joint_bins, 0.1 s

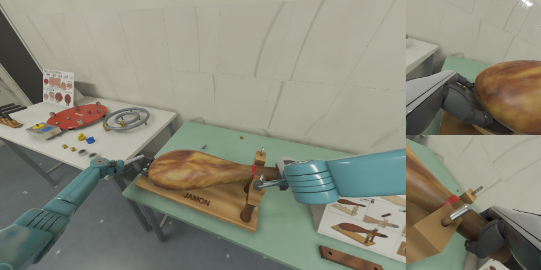R joints 121 30 -126 128 -131 80 -70, 475 -162 216, 12 -19 -97, 99 -9 14, 18, tips 14 31 121, 22 69 124, 4 60 123. L joints 27 39 -6 53 110 -65 -24, 523 359 65, 0 -86 -50, -100 0 -1, 42, tips 23 -6 126, 20 -83 127, 6 -44 74. Torso joints 304. Base. Head 14 37. Camera 154 21 613, 77 19 -61, 24 -97 0

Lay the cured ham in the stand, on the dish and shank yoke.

130 130 128 129 129 127 126 9 128 128 128 128 128 128 128 128 128 128 128 128 129 128 128 128 125 127 130 128 128 125 128 128 128 128 128 128 128 128 128 128
